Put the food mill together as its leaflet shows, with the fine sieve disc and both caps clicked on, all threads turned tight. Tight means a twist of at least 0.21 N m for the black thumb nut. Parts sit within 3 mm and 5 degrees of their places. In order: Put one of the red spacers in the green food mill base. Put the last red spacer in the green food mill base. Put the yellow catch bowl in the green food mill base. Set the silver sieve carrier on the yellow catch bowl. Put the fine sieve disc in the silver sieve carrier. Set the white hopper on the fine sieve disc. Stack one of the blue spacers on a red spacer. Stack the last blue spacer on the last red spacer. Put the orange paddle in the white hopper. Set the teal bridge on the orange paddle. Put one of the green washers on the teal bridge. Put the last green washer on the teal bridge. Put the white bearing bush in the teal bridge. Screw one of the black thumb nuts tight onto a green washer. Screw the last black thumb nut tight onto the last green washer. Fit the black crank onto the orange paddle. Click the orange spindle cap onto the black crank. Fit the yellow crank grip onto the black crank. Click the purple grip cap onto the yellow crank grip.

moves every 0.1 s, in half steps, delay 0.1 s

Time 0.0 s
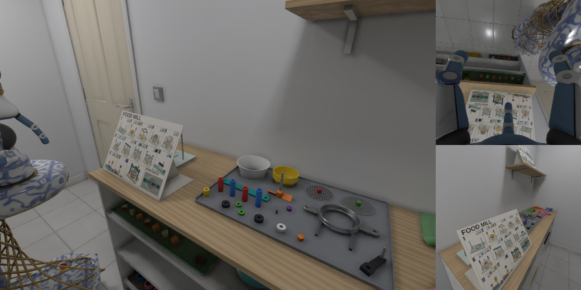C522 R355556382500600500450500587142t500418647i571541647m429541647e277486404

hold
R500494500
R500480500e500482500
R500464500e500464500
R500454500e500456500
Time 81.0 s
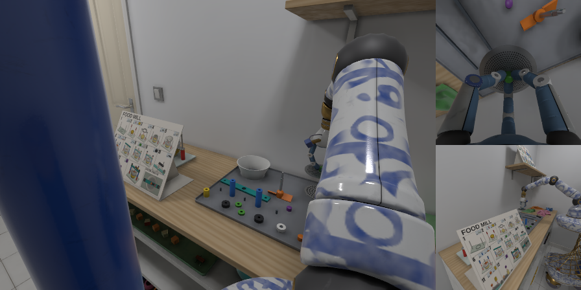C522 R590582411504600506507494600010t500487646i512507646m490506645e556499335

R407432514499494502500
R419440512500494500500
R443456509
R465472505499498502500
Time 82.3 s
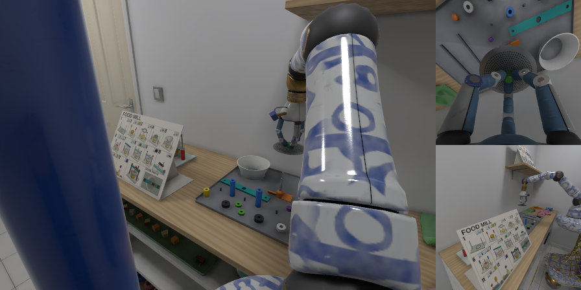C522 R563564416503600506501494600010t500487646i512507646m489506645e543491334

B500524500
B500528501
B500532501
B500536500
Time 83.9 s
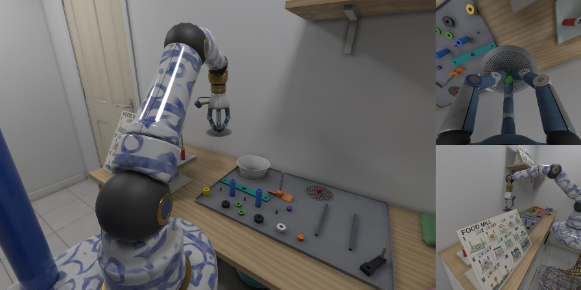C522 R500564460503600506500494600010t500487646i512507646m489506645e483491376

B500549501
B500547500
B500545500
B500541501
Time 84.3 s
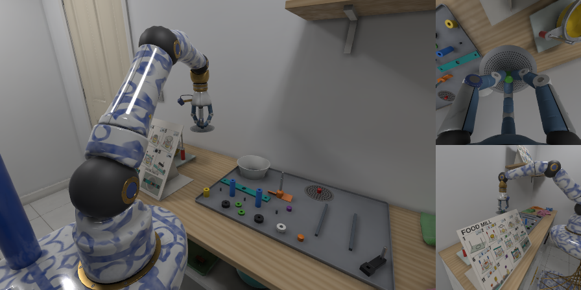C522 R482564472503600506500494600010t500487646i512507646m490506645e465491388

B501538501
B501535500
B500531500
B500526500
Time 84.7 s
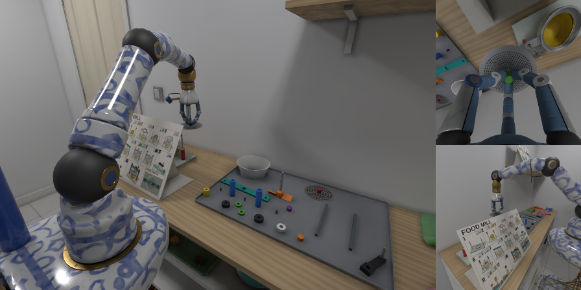C522 R469564482503600506500494600010t500487646i512507646m490506645e451491398

B500522501
B500518500
B500513500
B500507500
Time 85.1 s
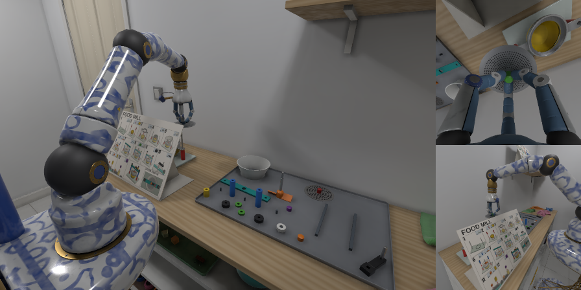C522 R461564487503600506500494600010t500487646i512507646m490506645e443491404

hold
hold
hold
hold
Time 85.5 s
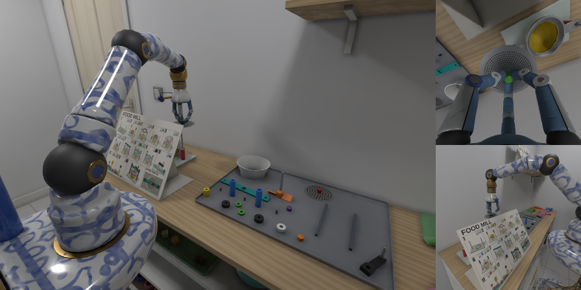C522 R460564487503600506500494600010t500487646i512507646m490506645e441491405

R497500501
R491498508
R478500520500498500500
R458504539500496500500
R439510556500494500500
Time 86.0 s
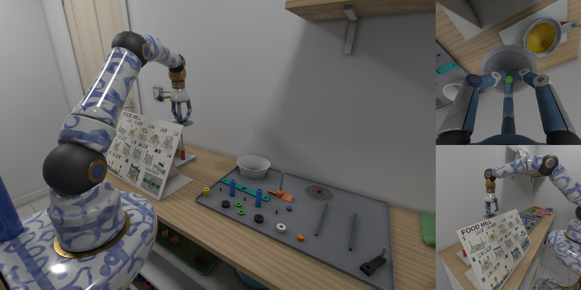C522 R458564490503600506499494600010t500487646i512507646m490506645e440493407

R425524568501492498500
R422540569501492498500
R437562557500492500500
R455578540502492501500
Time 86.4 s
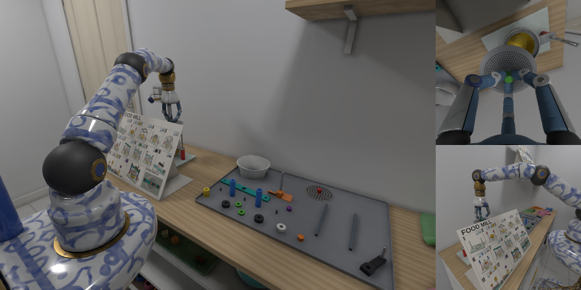C522 R443569503503600506494494600010t500487646i512507646m490506645e434507419

R475582525
R487574513502498501500
R494554506
R497534501
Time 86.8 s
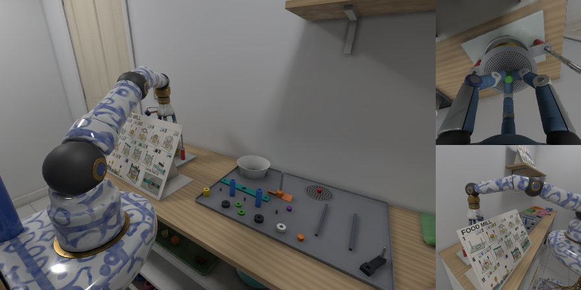C522 R436584509503600506491494599010t500487646i512507646m490506645e431519425

R501516498
R502506501
hold
hold
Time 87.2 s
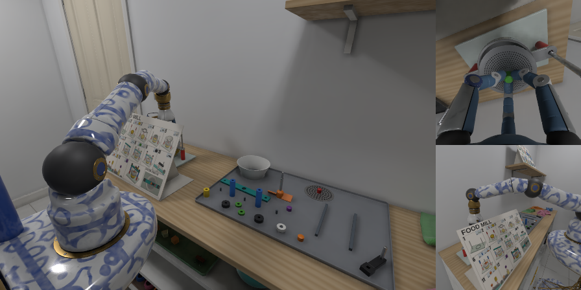C522 R436591510503600507490494599010t500487646i512507646m490506645e431520425

hold
hold
hold
R502510494497500501500
R504520493495500503500
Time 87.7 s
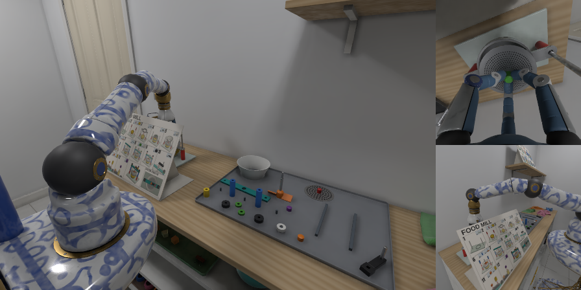C522 R436591510503600507490494599010t500487646i512507646m490506645e431520425

R504518495
R503514499
R501512498
R500514500
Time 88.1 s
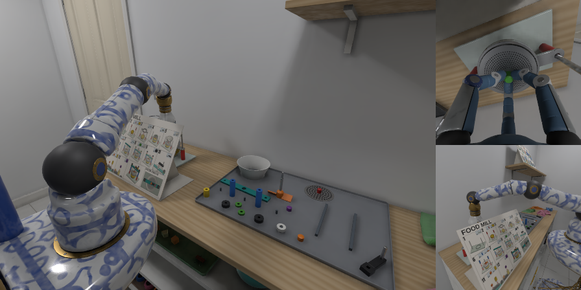C522 R436595509501600504490496599010t500487646i512507646m490506645e432522426

R500512500
R500508500
hold
R500502500
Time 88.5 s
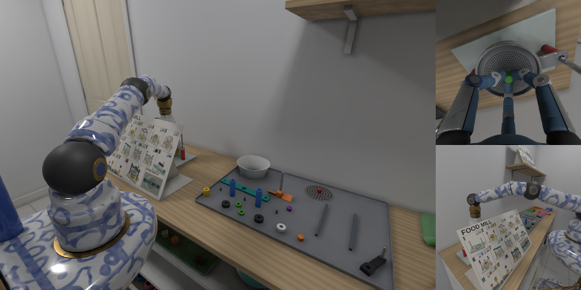C522 R436598509502600504490496599010t500487646i512507646m490506645e432523426

hold
Rt500516491i481487487m517490489
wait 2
Rt500508496i490493494m509494495
Rt500499500i499500500m501500500
Ri501500500m499500500
Rt500499500i501501500m499501500
Rt500498500i501501500m499501500
Rt500497500i502501500m498501500
Rt500495500i505502500m494503500
Ri504502500
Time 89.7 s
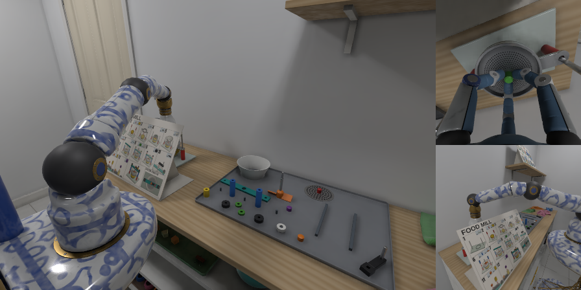C522 R436598509502600504490496599016t500484646i514508646m487508646e432523426

Rt500497500
hold
hold
hold
R500486500
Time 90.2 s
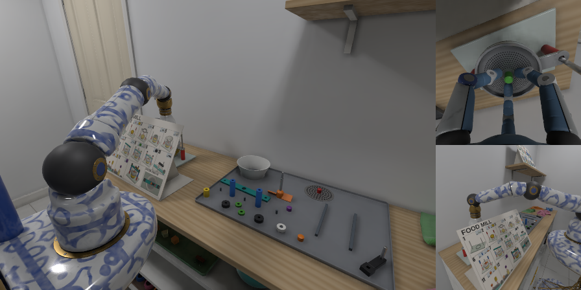C522 R436598509502600504490496599026t500479646i518510646m482510646e432523426

R500468500
R500442500
R501424498
R506418494
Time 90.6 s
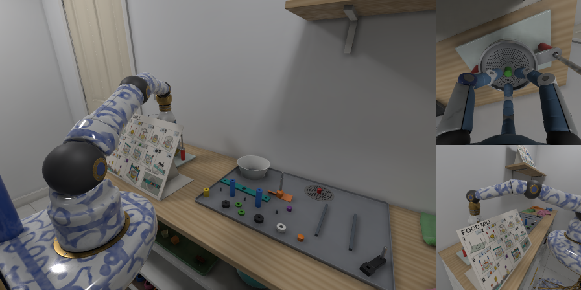C522 R436591509502600505490496599026t500479646i518510646m482510646e432521425

R515418486
R534430469
R554444451498502499500
R575462432
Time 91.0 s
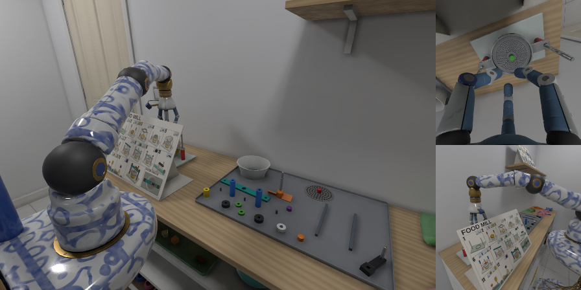C522 R440574506502600505490495599026t500479646i518510646m482510646e433513422

R587476422498504499500
R585484423496504499500
R573488434
R554492453499502497500
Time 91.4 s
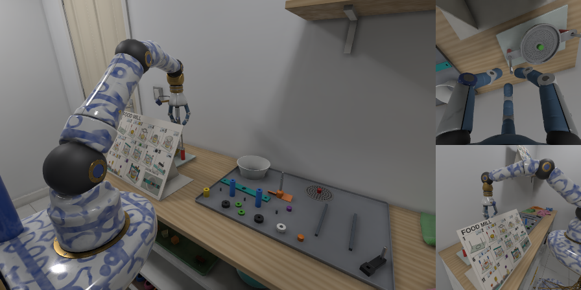C522 R455568492502600504493496600026t500479646i518510646m482510646e441495409

R533494471
R513496485498500499500
hold
hold
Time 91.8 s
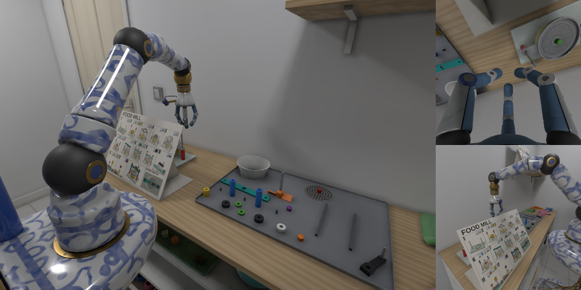C522 R465567482503600503493497600026t500479646i518510646m482510646e444490403

hold
Rt500495502i504503502m496503502
Rt500472505i524514505m476514505
Rt500441499i552530498m448530499
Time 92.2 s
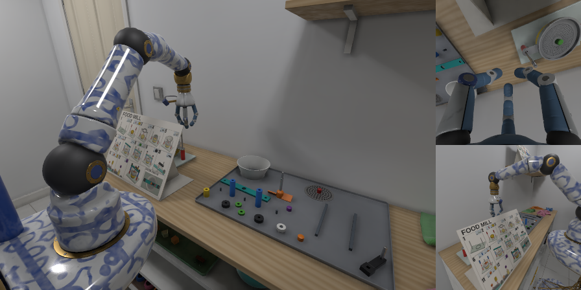C522 R465567482503600503493497600026t500479646i518510647m482510646e444491403

Rt500431487i566538484m434538485
Rt500442477i555532477m445532477
Rt500467480m469518480
Rt500485489
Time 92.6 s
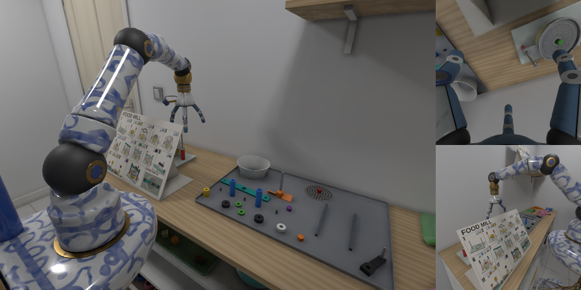C522 R465567482503600503493497600142t500406638i583548639m417548640e444491403

Rt500492494
Rt500495494
Rt500498497
hold
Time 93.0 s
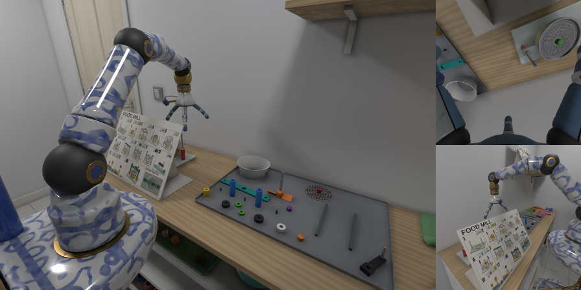C522 R465567482503600503493497600142t500393629i595555629m405555629e444491403

R509502499t500504504i494497504m506497504
R520506496t500511509i489494507m511494508
R541514491t500512509i490494507m511493508
R565524482500502500500t500508506i491494507m509494507
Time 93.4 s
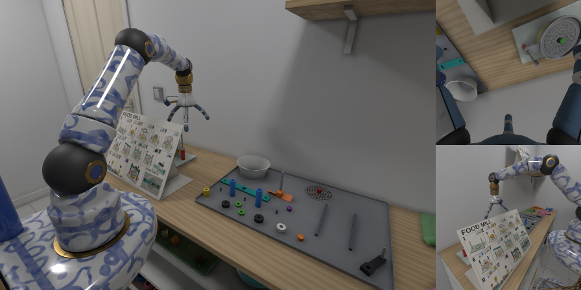C522 R467567482503600503493498600142t500396632i590552633m410552633e445491403

R590532475t500509505i491494506m510494506
R604536472500502500500t500499500i498499501m501499501
R611540472500502500500t500502502i499500501m500500501
R613540470500504500500t500506503i488494506m511494505
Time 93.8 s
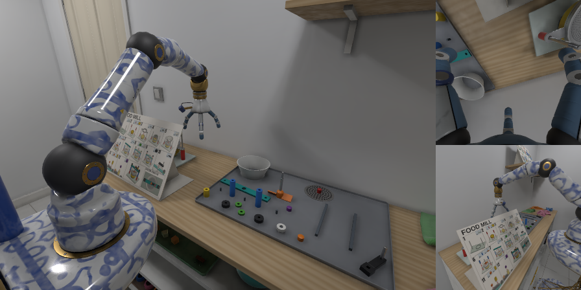C522 R486574477503600502495498600142t500406639i580546640m421546640e453494403

R613540470t500520508i470483511m530483510
R613540470501502498500t500501501i498499501m503499501
R614540468501502498500t500494498i511506495m488507495
R611540470501502498500t500490496m482510493
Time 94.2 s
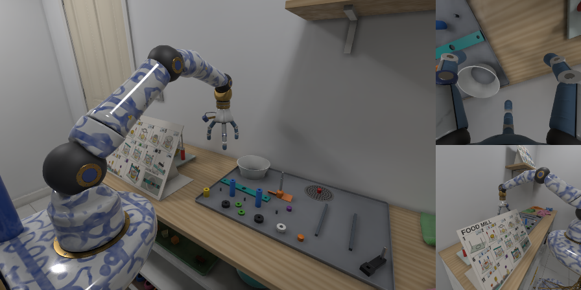C522 R510583471502600502496498600136t500417644i563537647m437536647e466502403

R606538472501502498500
R595534475501502498500
R574526480501502498500
R549518487
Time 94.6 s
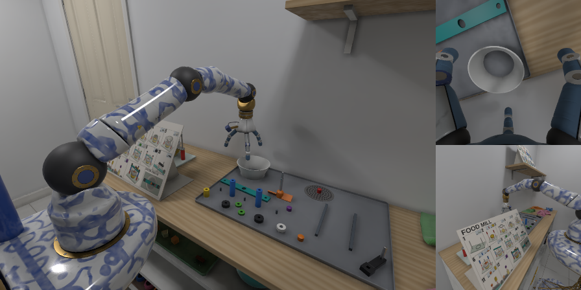C522 R533591464502600502498498600142t500407640i580546641m420546640e478516403

R525510494
R511502497
R504500499
hold
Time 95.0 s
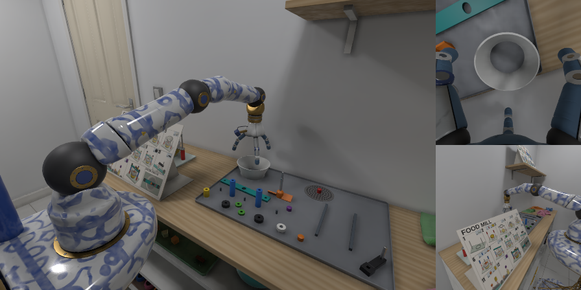C522 R540594462503600502498498600142t500407640i580546640m420546640e482523403

hold
hold
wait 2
R500510500
R502522501
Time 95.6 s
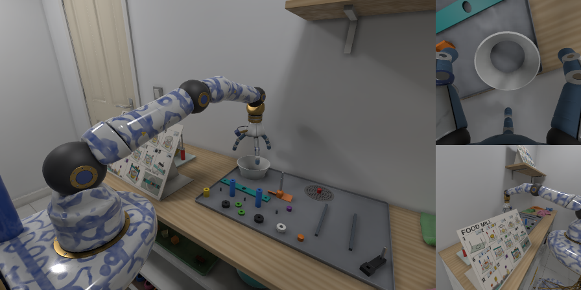C522 R541594462503600502498498600142t500407640i580546640m420546640e482523403

R504538501
R504548499502500501500t500501501m501500500
R503542499t500505503i496497503m505497503
R500528500t500502501i499499501m501499501
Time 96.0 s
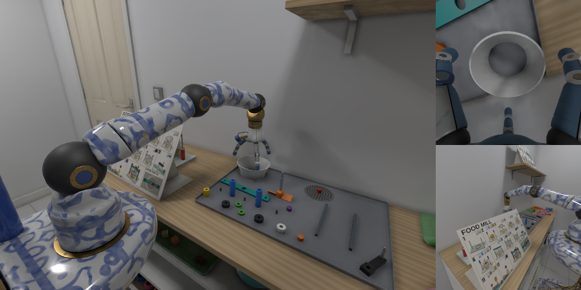C522 R541602462503600502498498600142t500407640i580546640m420546640e483526403

R500514500t500503501i496498502m504498502
R500504500t500499499i501501499m499501499
hold
Rt500500501i500500501m500500501
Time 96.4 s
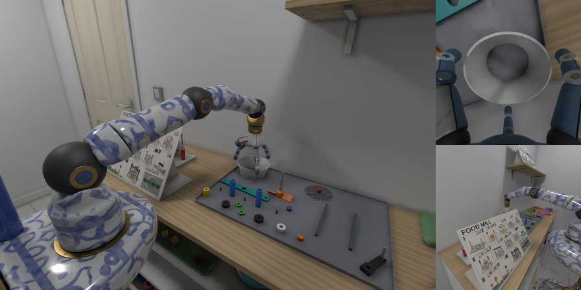C522 R541606462503600503498497600142t500411642i577544642m423544642e484528404

Rt500506505i494496505m506497505
Rt500511505i490494505m509495505
Rt500510504i494496503m506496503
Rt500502501i495497502m505497502
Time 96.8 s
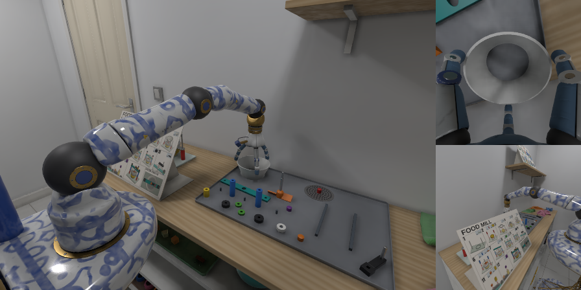C522 R541606462503600503498497600142t500415645i573542645m426543645e484528404

Rt500504502i491495504m509495504
Rt500507503i488493505m512493505
hold
Rt500507502
Ri490495503
hold
R500498500
R500488500
R497474501
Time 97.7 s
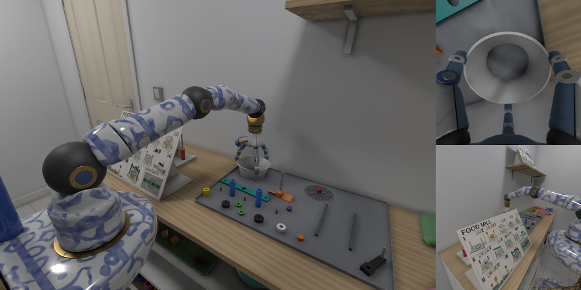C522 R541605462503600503498497600142t500419647i569539647m430540647e484527404

R486450504
R473426506500498500500
R457408509500496500500
R448400510499494502500
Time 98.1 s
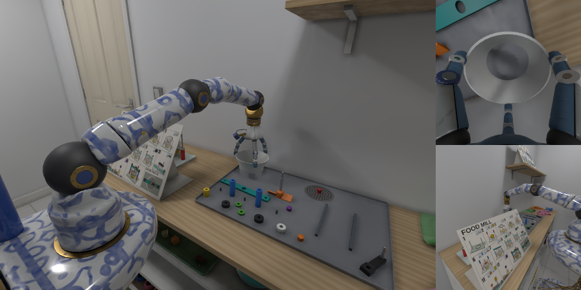C522 R539598463503600503498497600142t500419647i569539647m430540647e481521403

R445396513499494502500
R445398513500494500500
R450406511500494500500
R459420509499494502500
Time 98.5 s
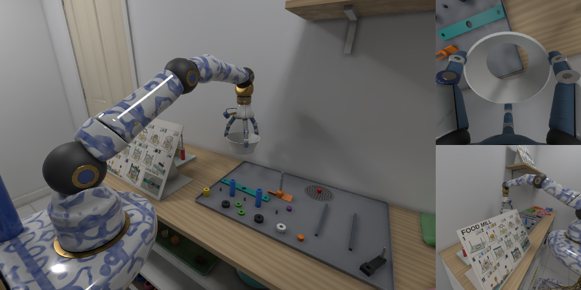C522 R527573466503600503493497600142t500419647i569539647m430540647e473507401

R473444506
R482466504
R491484501t500507502i491494503m510494503
hold
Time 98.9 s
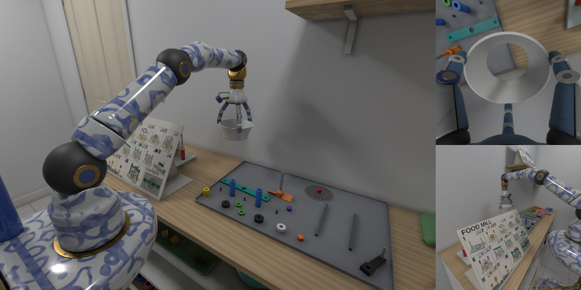C522 R520561467502600503491497600142t500419647i569539647m430540647e470503401

hold
hold
hold
B500505500
